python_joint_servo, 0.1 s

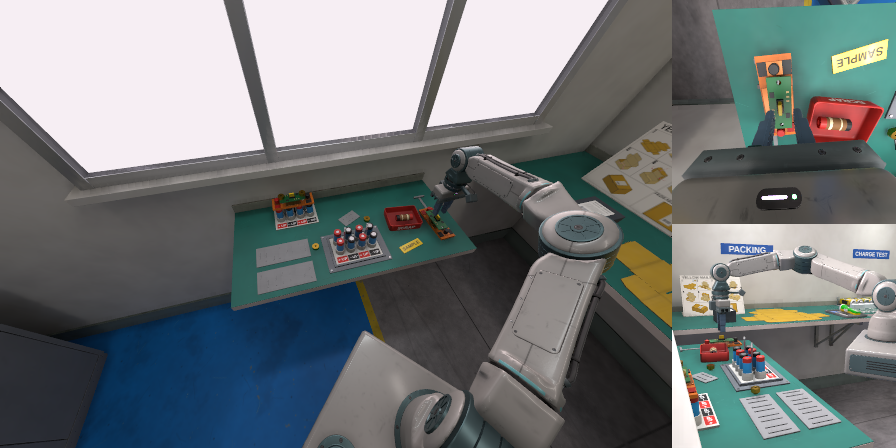R joints 13 68 65 66 -59 78 -6, 688 171 84, 0 1 -100, -77 64 1, 26. Torso joints 487. Base. Head 32 50. Camera -11 191 694, 55 34 -76, 53 -85 0
arm.servo_j([0.234, 1.194, 1.134, 1.151, -1.033, 1.355, -0.099])
arm.gripper.move(0.026)
torso.move(0.487)
base.move(0.000, 0.000, 0.000)
head.move(0.562, 0.869)

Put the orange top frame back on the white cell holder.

arm.servo_j([0.231, 1.198, 1.130, 1.144, -1.033, 1.353, -0.095])
